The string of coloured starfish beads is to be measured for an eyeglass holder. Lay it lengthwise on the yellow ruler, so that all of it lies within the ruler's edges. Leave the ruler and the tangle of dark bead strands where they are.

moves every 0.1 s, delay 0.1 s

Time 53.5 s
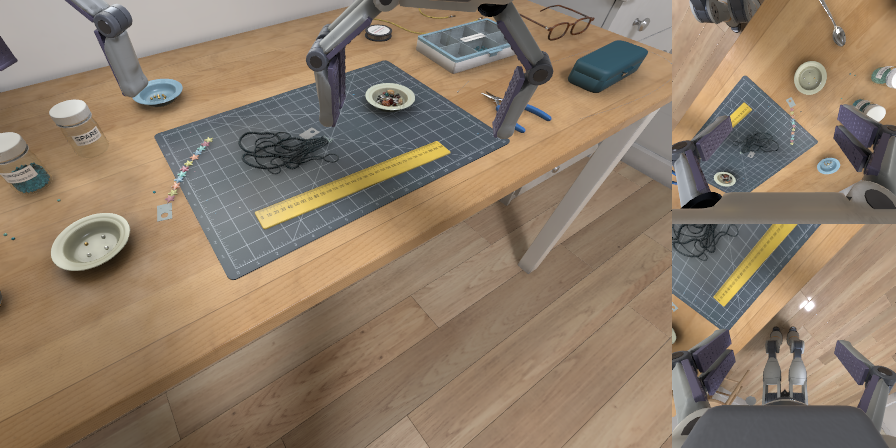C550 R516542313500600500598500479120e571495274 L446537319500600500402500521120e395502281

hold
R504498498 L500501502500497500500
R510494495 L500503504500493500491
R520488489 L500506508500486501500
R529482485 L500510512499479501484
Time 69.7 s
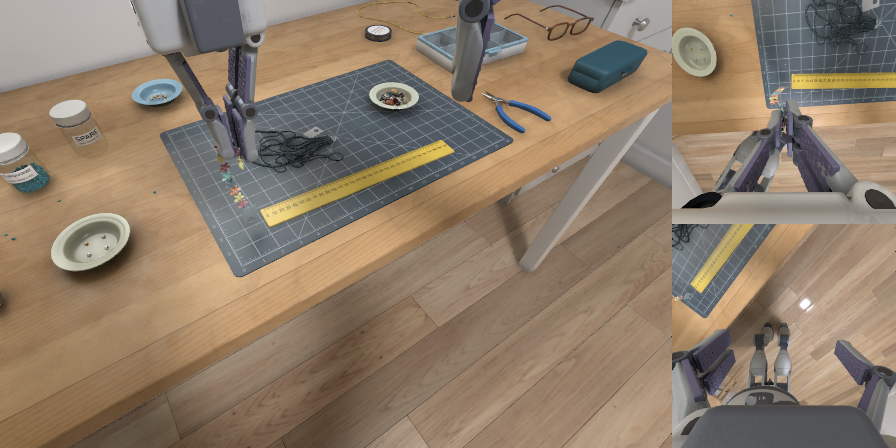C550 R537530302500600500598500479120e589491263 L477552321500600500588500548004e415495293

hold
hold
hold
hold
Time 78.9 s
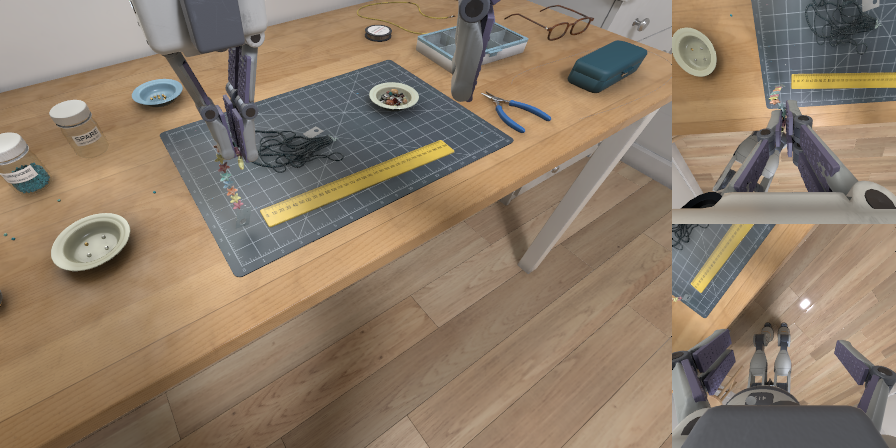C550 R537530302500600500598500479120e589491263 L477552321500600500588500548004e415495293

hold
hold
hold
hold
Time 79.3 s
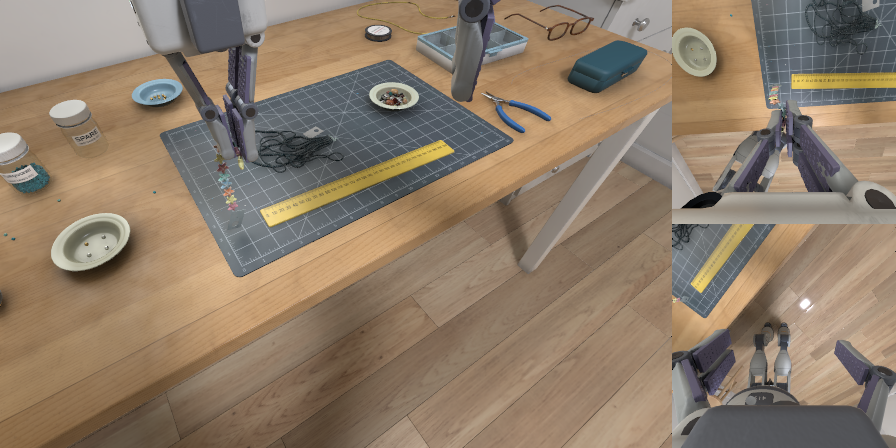C550 R537530302500600500598500479120e589491263 L477552321500600500588500548004e415495293

hold
hold
hold
hold
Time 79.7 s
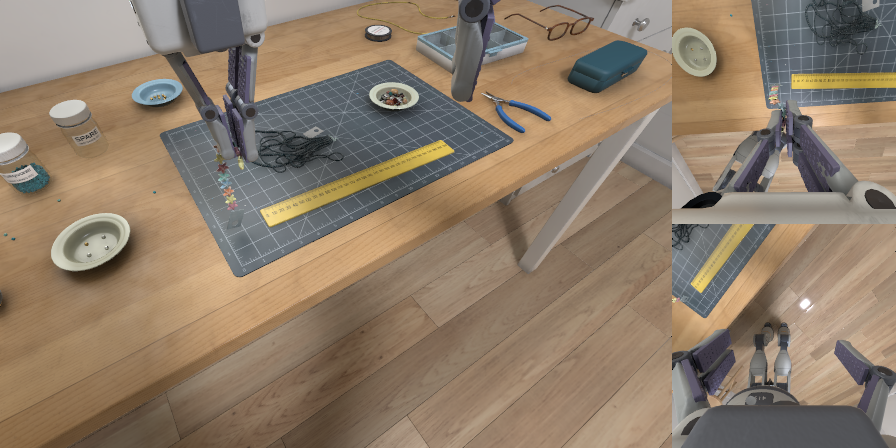C550 R537530302500600500598500479120e589491263 L477552321500600500588500548004e415495293

hold
hold
hold
hold
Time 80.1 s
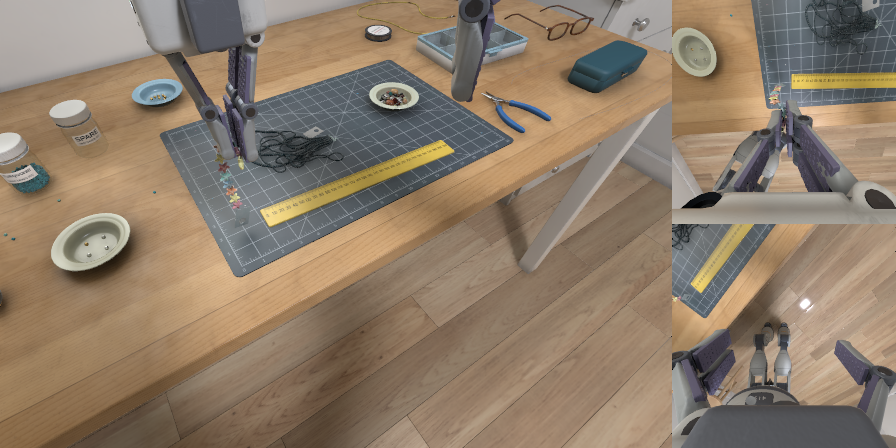C550 R537530302500600500598500479120e589491263 L477552321500600500588500548004e415495293

hold
hold
hold
hold
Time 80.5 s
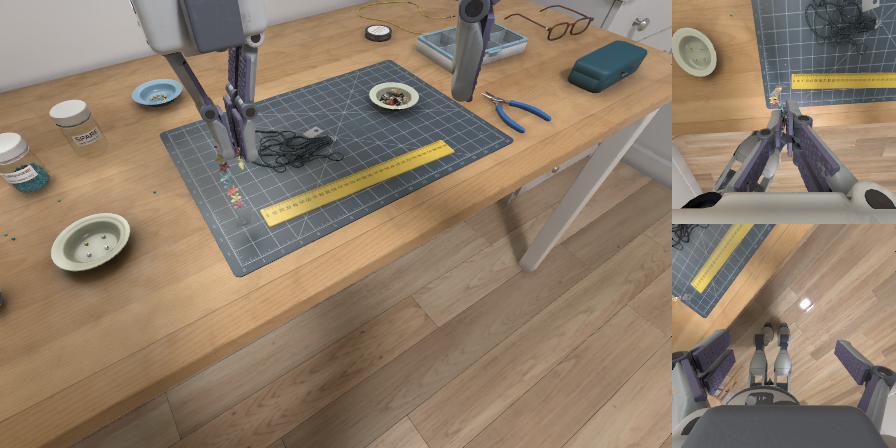C550 R537530302500600500598500479120e589491263 L477552321500600500588500548004e415495293

hold
hold
hold
hold
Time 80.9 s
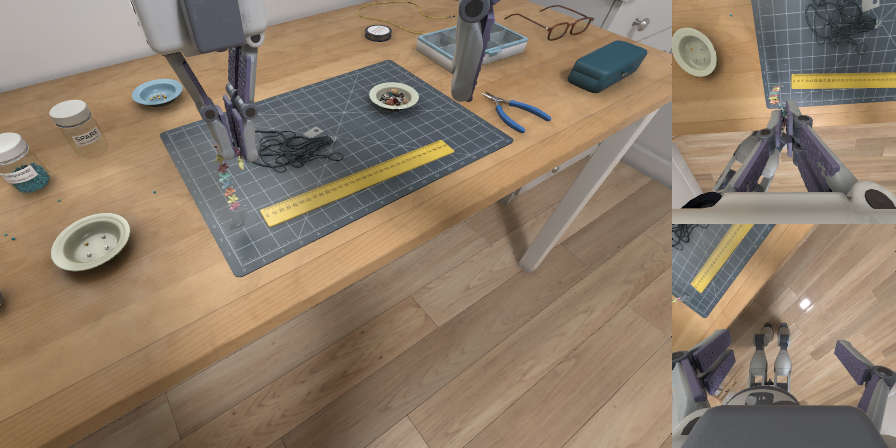C550 R537530302500600500598500479120e589491263 L477552321500600500588500548004e415495293

hold
hold
hold
hold
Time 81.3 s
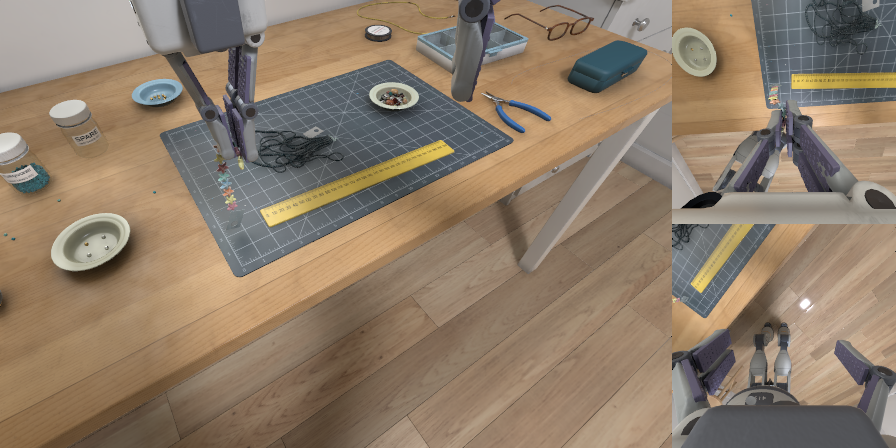C550 R537530302500600500598500479120e589491263 L477552321500600500588500548004e415495293

hold
hold
hold
hold
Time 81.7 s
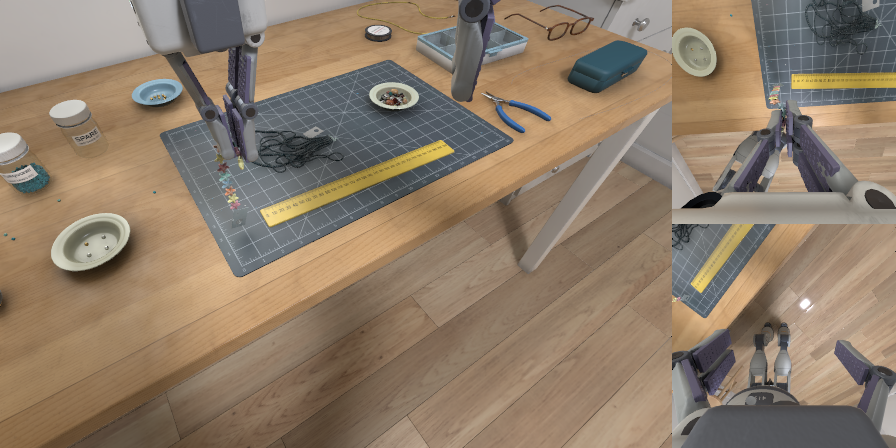C550 R537530302500600500598500479120e589491263 L477552321500600500588500548004e415495293

hold
hold
hold
hold
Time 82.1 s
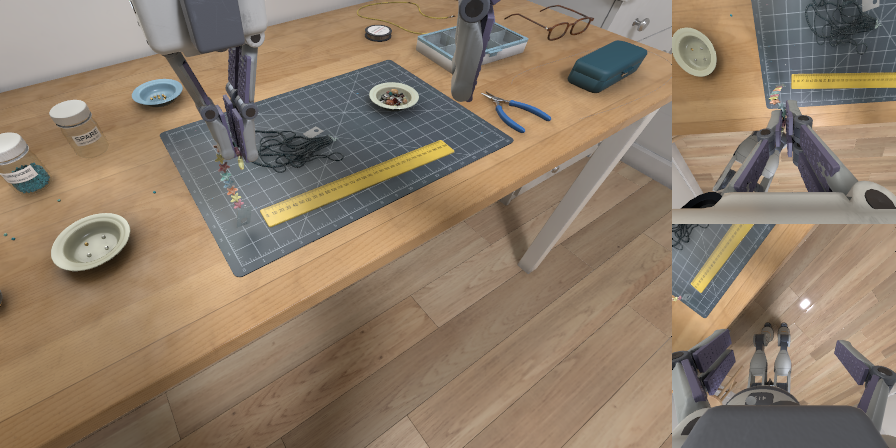C550 R537530302500600500598500479120e589491263 L477552321500600500588500548004e415495293

hold
hold
L500500500500498500500
L500500501500495500500
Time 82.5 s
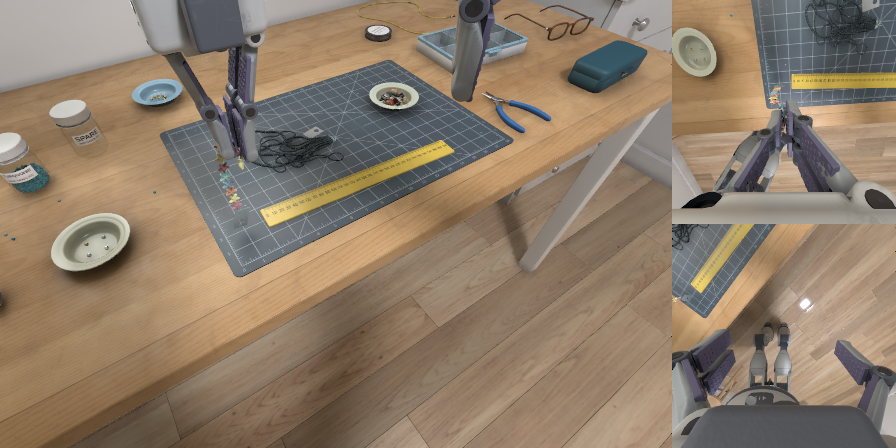C550 R537530302500600500598500479120e589491263 L477552321500600500587500549004e415495293

L501500502500492500500
L502500503500489500500
L502500503500486500500
L501500503500484500500
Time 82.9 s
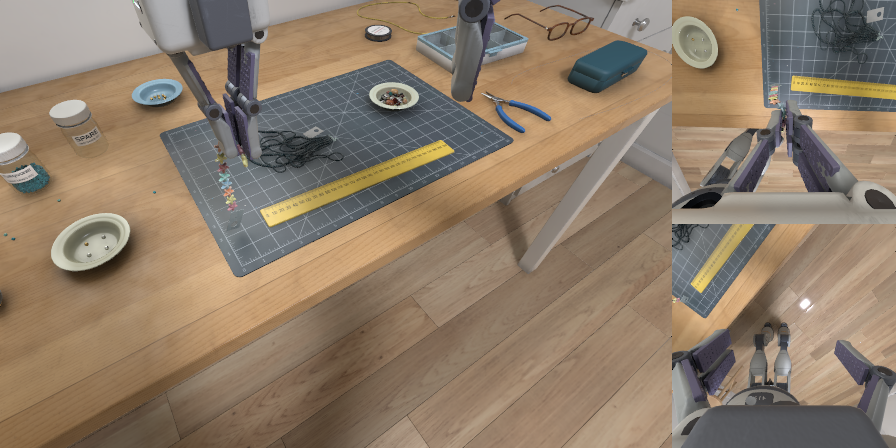C550 R537530302500600500598500479120e589491263 L477552322500600500579500561004e417494293

L501500504501481500500
L502500505501479500500
L502500506500478500500
L501500506500478500500
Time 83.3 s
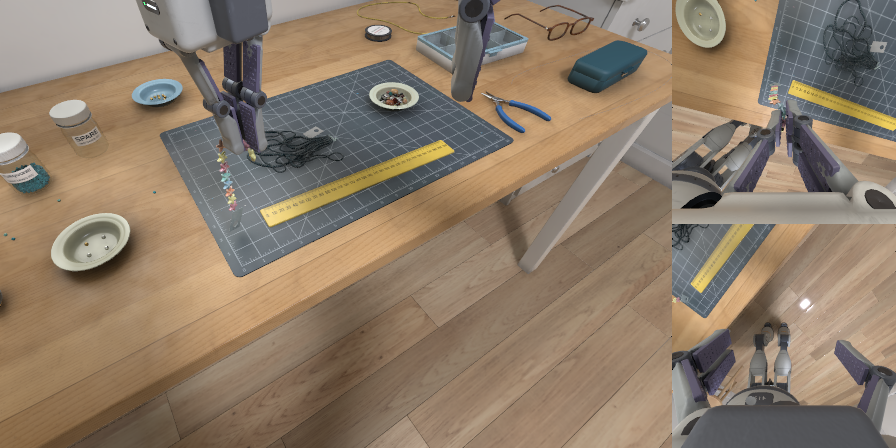C550 R537530302500600500598500479120e589491263 L478552324500600500559500581004e418493292

L500500506500477500500
L500500506501476500500
L500500505500477500500
L499500505500477500500
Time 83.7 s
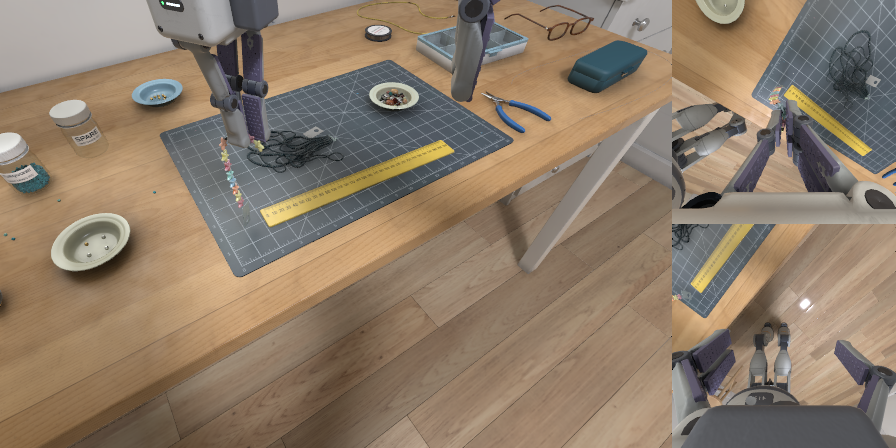C550 R537530302500600500598500479120e589491263 L478552326500600500530500595004e420491292

L499499505500477500500
L499499505501477500500
L499500505501478500500
L498500504500479500500e501500500
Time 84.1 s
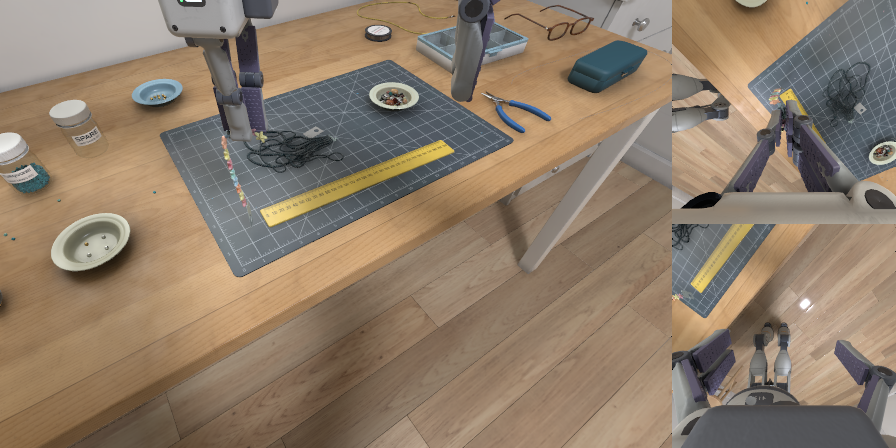C550 R537530302500600500598500479120e589491263 L477552328500600500499500600004e421489291

L498500504500482500500
L499500503500485500500
L500500503500487500500
L500501502500490500500
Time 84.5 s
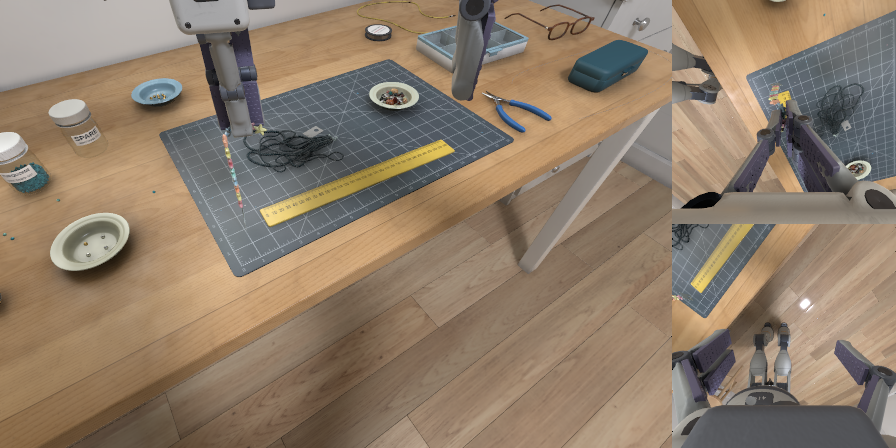C550 R537530302500600500598500479120e589491263 L477552329500600500476500597004e422489291

L503502503500494500500
L506503504
L509504505500499500500
L510504506
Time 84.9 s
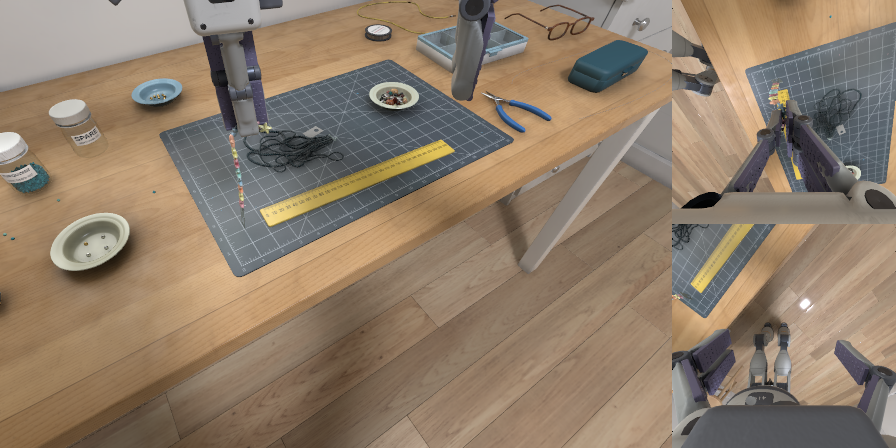C550 R537530302500600500598500479120e589491263 L479553331500600500470500596004e424489292

L514503508
L517503509
L520504511
L520505512
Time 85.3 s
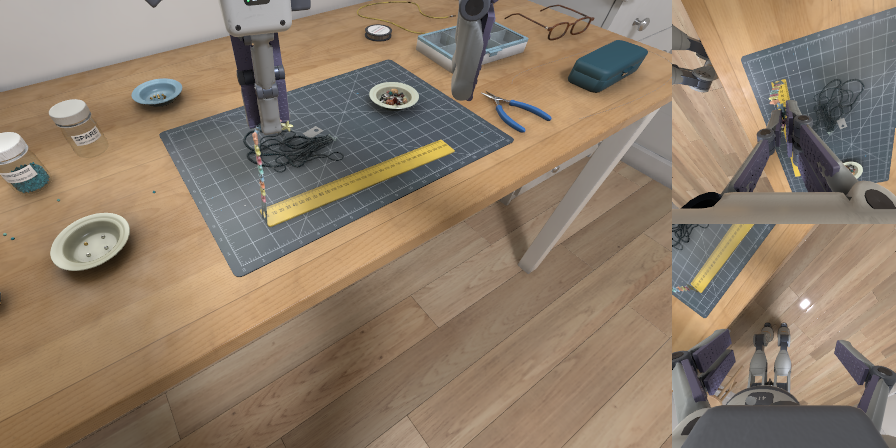C550 R537530302500600500598500479120e589491263 L485554335500600499470501595004e431490295

L522508512
L523511512
L523512512
L520511512
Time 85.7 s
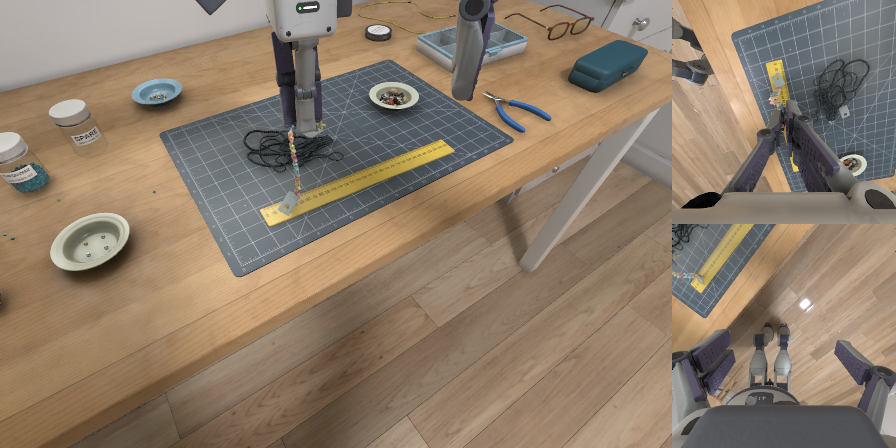C550 R537530302500600500598500479120e589491263 L494558339499600499470501595004e441493299

L516509509
L512506507
L506503503
L502501501
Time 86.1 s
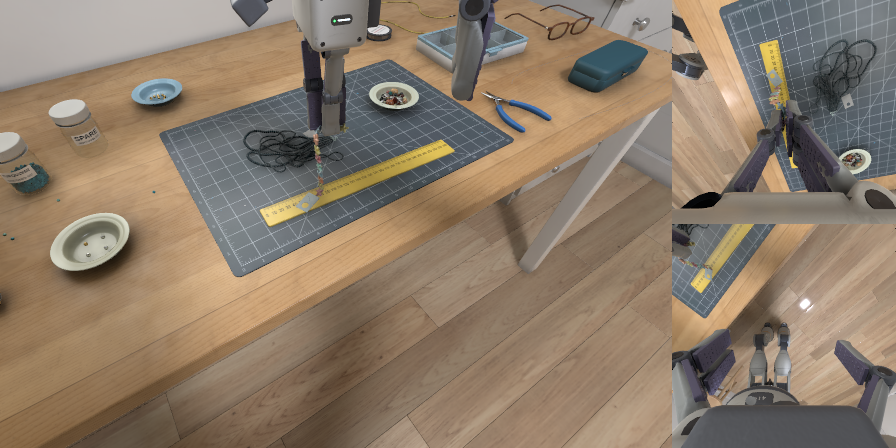C550 R537530302500600500598500479120e589491263 L499561342500600500470500595004e447496301

hold
hold
hold
hold
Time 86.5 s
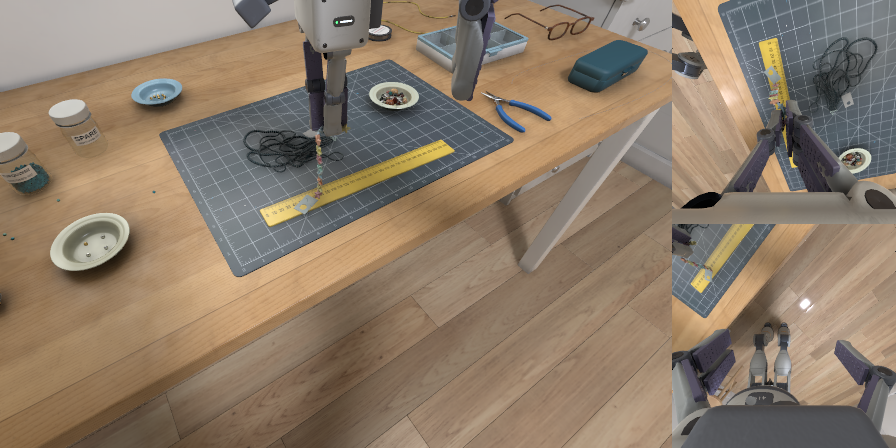C550 R537530302500600500598500479120e589491263 L499561342500600500470500595004e447496301

hold
hold
hold
hold
L503503505
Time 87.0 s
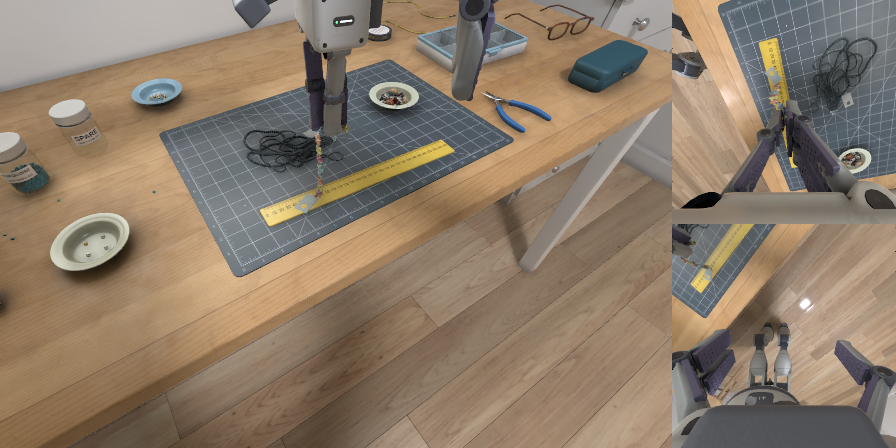C550 R537530302500600500598500479120e589491263 L499561342500600500470500595004e447496301

L507506510
L514510513
L519512513
L525515513
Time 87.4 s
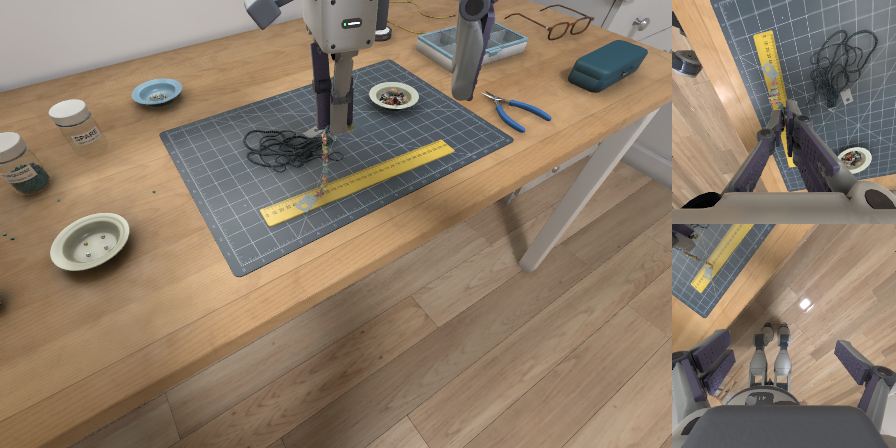C550 R537530302500600500598500479120e589491263 L503563346500600499470501595004e454501303

L530518514
L533521515503499498500
L534523515505498497500
L531523515507498496500
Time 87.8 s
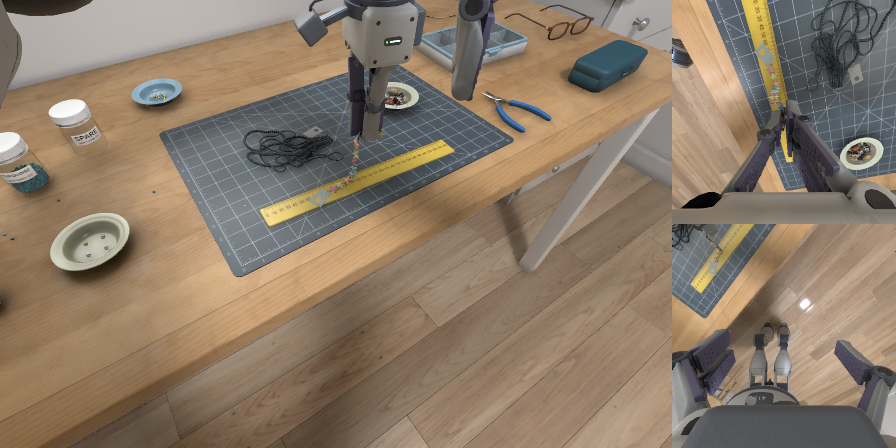C550 R537530302500600500598500479120e589491263 L515571352501600500469500595004e469511303

L529523514507499496500
L525521513508499495500
L521518511507498495500
L516514509506498495500
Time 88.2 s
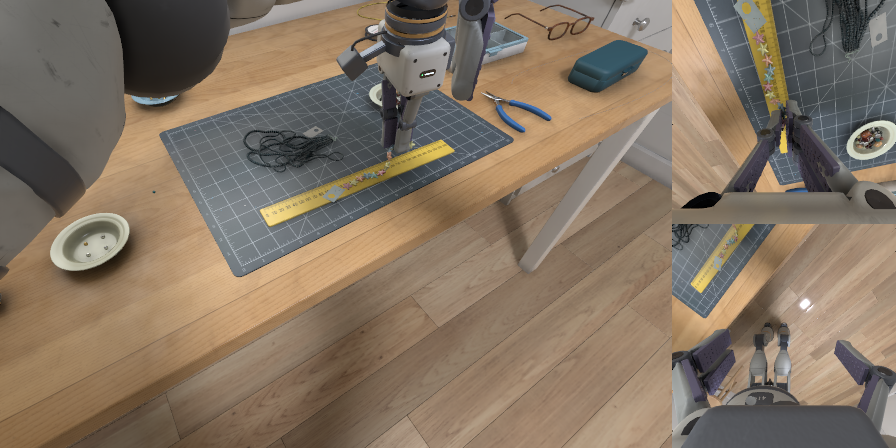C550 R537530302500600500598500479120e589491263 L525579357506599509467493594004e477519302

L512511507504499497511
L507506504503500498500
hold
hold
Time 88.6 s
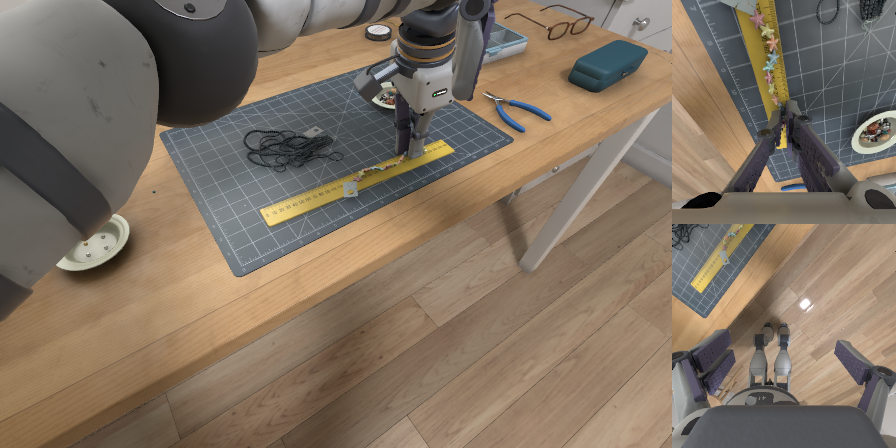C550 R537530302500600500598500479120e589491263 L529583359510599514466490593012e478521301

hold
hold
L499494500
L497488498500499500510
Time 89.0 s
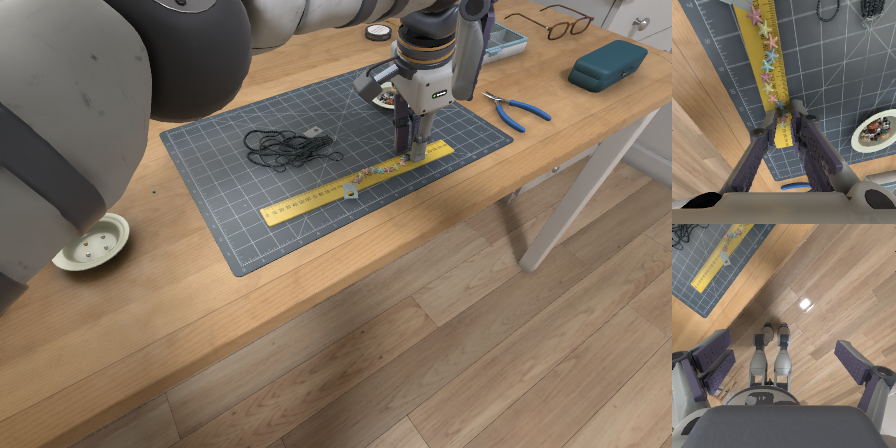C550 R537530302500600500598500479120e589491263 L529583359510598514466490593017e478521302

L492485494498498501500
L485487489495496503521
L476491484493494504500
L469495480491492505525
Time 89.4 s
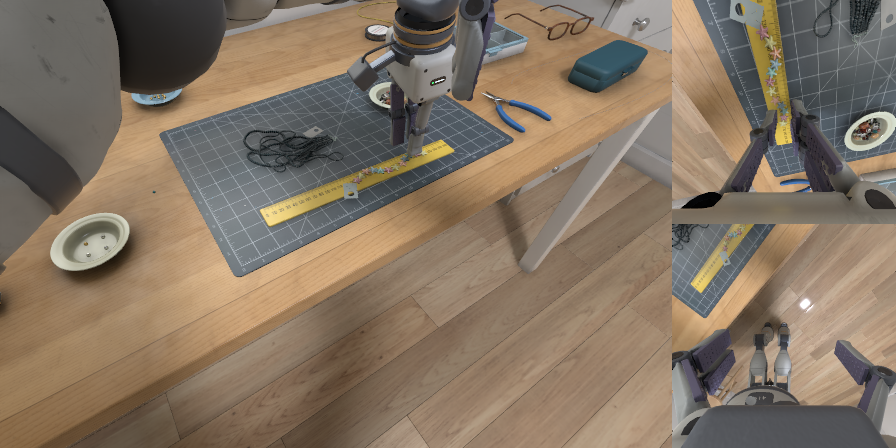C550 R537530302500600500598500479120e589491263 L525578356507599511462493592020e472514303

L467500479492492504500
L469504481493493504500
L476505485495495503500e483483498
L484504490496496502500e493486496
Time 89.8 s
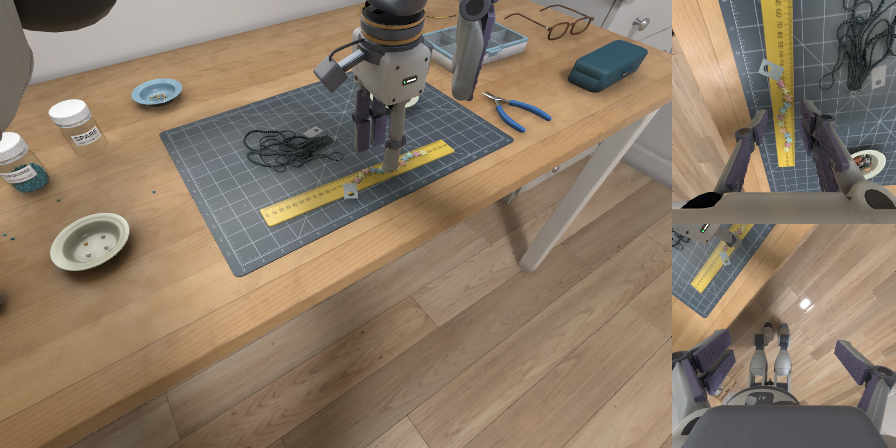C550 R537530302500600500598500479120e589491263 L513578348501600502454499589042e461507304

L492501495e499491497
L497501498499499501503
hold
hold
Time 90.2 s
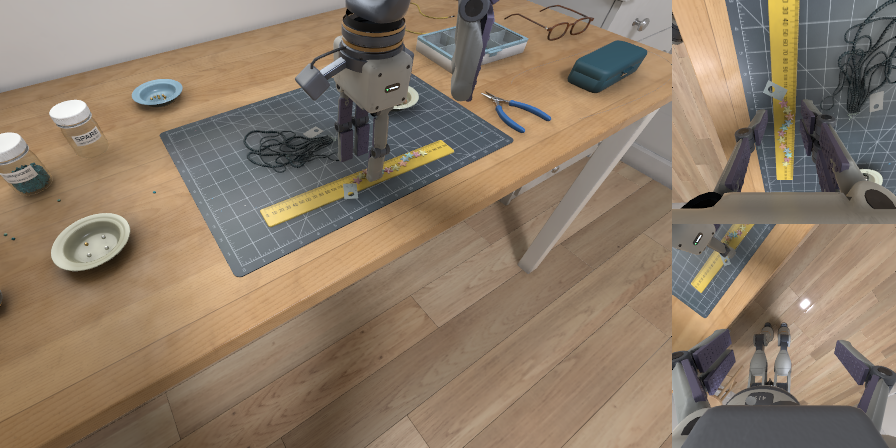C550 R537530302500600500598500479120e589491263 L510579347500600500451500587042e461505303

hold
hold
hold
L499504500
L499509500
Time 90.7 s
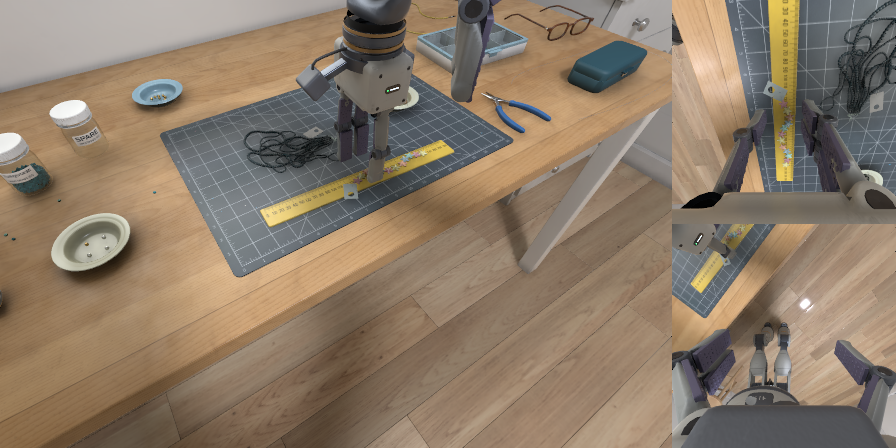C550 R537530302500600500598500479120e589491263 L510579347500600500451500587045e461505303

L498512499
L499511499
L499509499
L498508499500500500495e501499499
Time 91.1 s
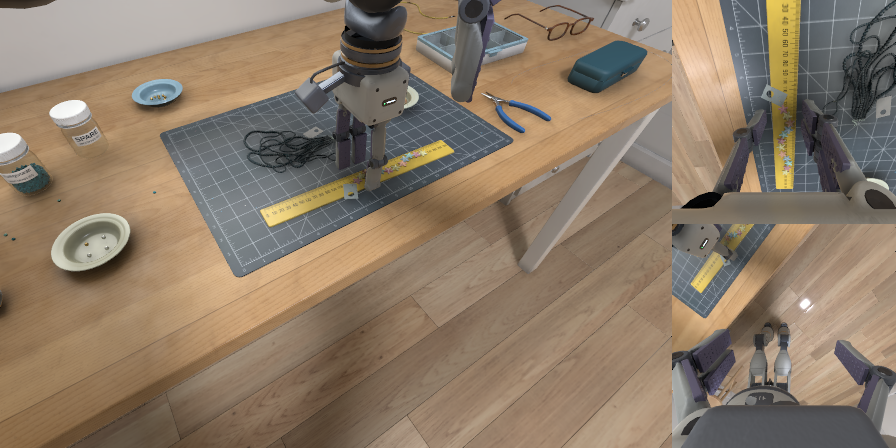C550 R537530302500600500598500479120e589491263 L510583346500600500451500587045e461507304

L496505498e500495498
L495501497500500500491e498493498
L493499497e495492498
L492500496e495492498
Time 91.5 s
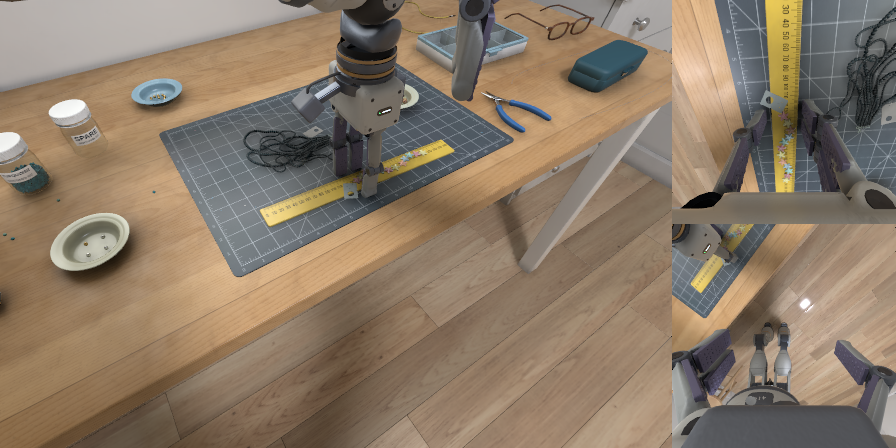C550 R537530302500600500598500479120e589491263 L508585345500600500451500587037e460504303

L492500495
L493500495
L492500496
L492500497e494494498
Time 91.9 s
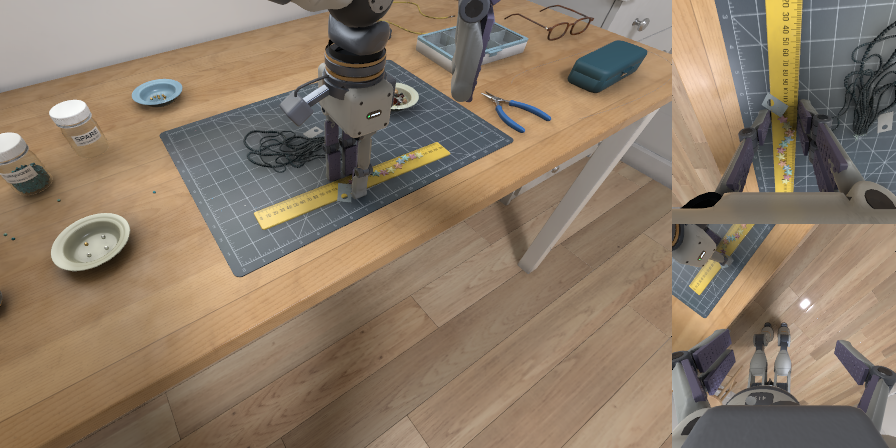C550 R537530302500600500598500479120e589491263 L505585344500600500451500587036e457502303

L493500496e496493497
L494500496e498493497
L496500498
hold
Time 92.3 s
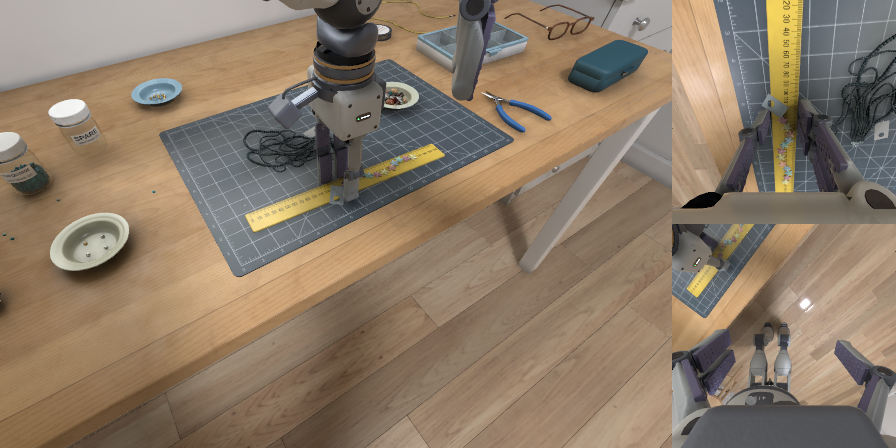C550 R537529302500600500598500479120e589491263 L502584342500600500451500587036e456499301

hold
hold
L500498500
L501496500500501500500
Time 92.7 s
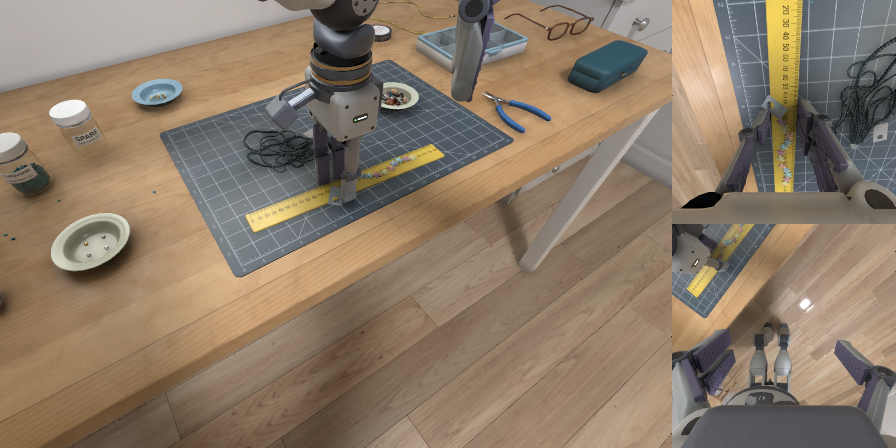C550 R537530302500600500598500479120e589491263 L502585342500600500451500587036e456499302

L504497501
L506499503
L505503503
L503505502
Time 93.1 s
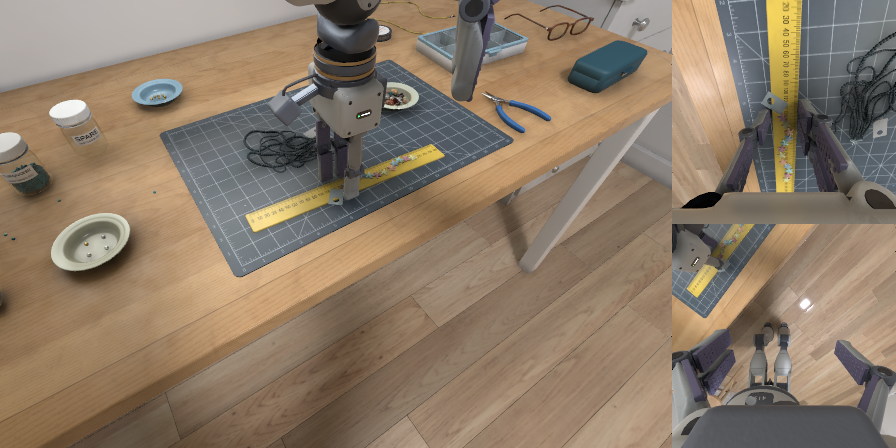C550 R537530302500600500598500479120e589491263 L504584343500600500452500588036e457500302

L501506500
L501504500
hold
hold
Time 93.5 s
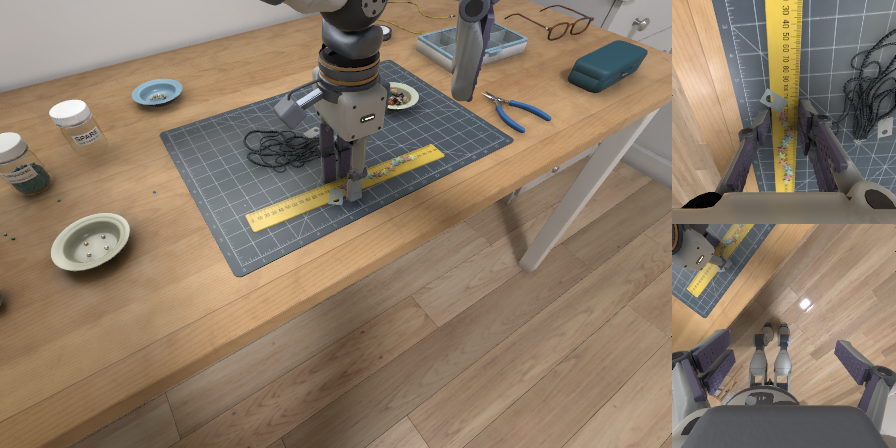C550 R537530302500600500598500479120e589491263 L504585343500600500452500588036e458501302

L499501500
L498500500
L496500499
L495500498
L494500497
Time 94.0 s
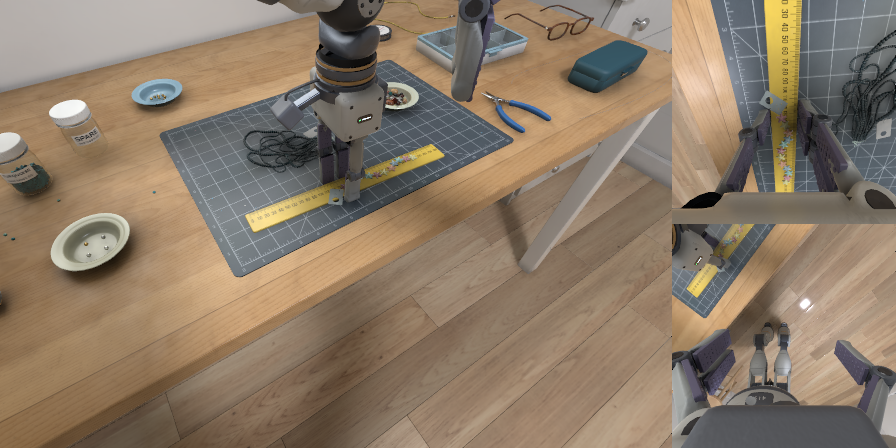C550 R537530302500600500598500479120e589491263 L503585343500600500452500588036e457500302

L495500497
L497500498
hold
hold
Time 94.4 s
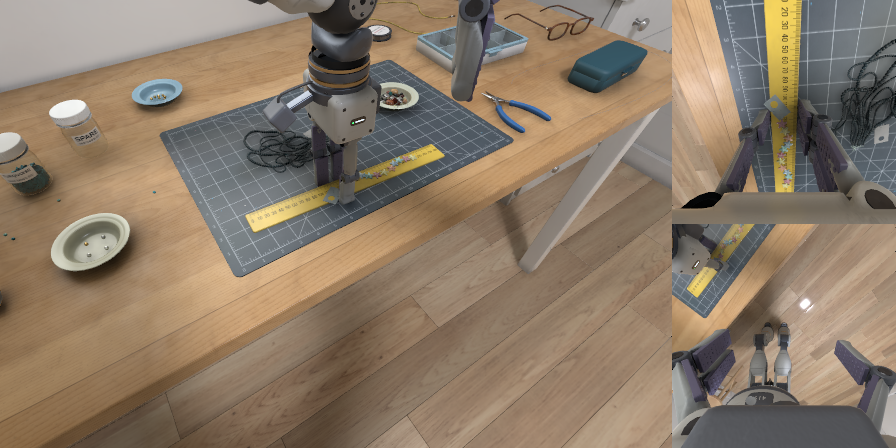C550 R537530302500600500598500479120e589491263 L501585342500600500452500588036e455499302

L498500499
L495500497
L493500497
L494500497
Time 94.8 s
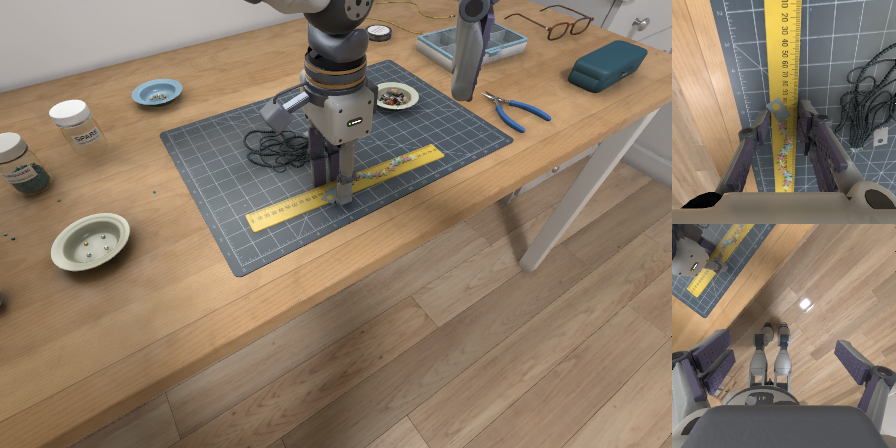C550 R537530302500600500598500479120e589491263 L500585341500600500452500588036e454498301

L494500497
L493500497
L494500497
L496500498
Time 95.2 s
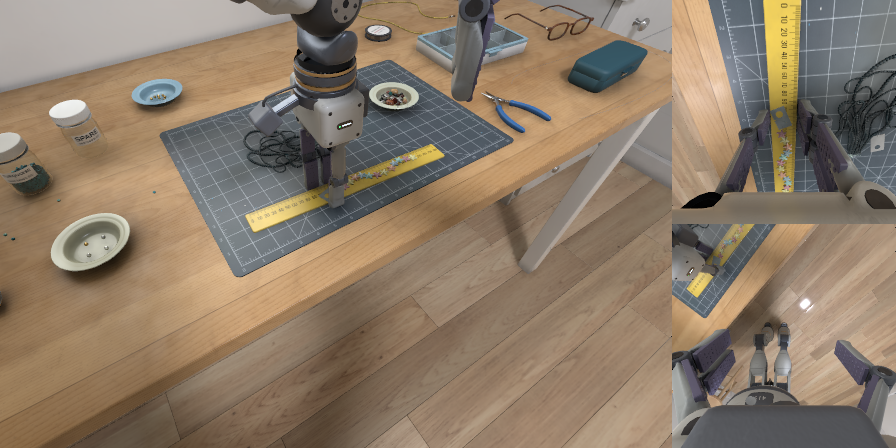C550 R537530302500600500598500479120e589491263 L497585340500600500452500588036e452497301

hold
hold
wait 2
L500499499e503497498
hold
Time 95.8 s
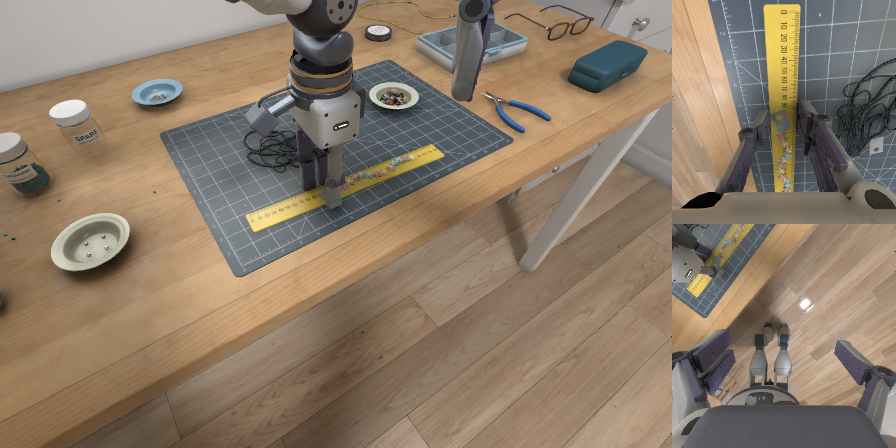C550 R537530302500600500598500479120e589491263 L497585340500600500452500588036e452496301

hold
hold
L500500501500500500493
hold
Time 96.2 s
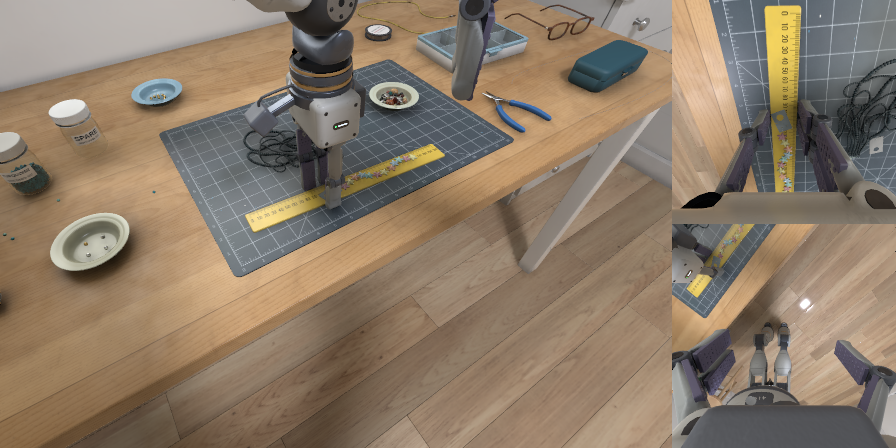C550 R537530302500600500598500479120e589491263 L497585339500600500452500588036e452496300

L500500500
hold
hold
hold
